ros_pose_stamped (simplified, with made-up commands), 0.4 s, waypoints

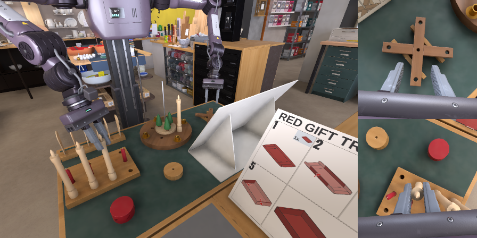R 560 -264 169, 33 19 -93, 50 -86 0, 18. L 383 333 83, 36 -36 -86, -71 -71 0, 46. Base. Camera 1029 -287 483, -73 46 -50, 54 84 -3
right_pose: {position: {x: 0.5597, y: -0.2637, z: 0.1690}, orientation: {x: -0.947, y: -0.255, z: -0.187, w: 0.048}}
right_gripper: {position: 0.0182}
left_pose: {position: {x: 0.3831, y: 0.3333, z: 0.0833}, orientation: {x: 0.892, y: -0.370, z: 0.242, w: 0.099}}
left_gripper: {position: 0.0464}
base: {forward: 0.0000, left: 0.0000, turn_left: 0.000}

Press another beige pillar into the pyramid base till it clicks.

right_pose: {position: {x: 0.5582, y: -0.2567, z: 0.1940}, orientation: {x: -0.948, y: -0.255, z: -0.185, w: 0.051}}
right_gripper: {position: 0.0002}
left_pose: {position: {x: 0.3833, y: 0.3333, z: 0.0832}, orientation: {x: 0.892, y: -0.369, z: 0.242, w: 0.100}}
base: {forward: -0.0004, left: -0.0001, turn_left: 0.000}
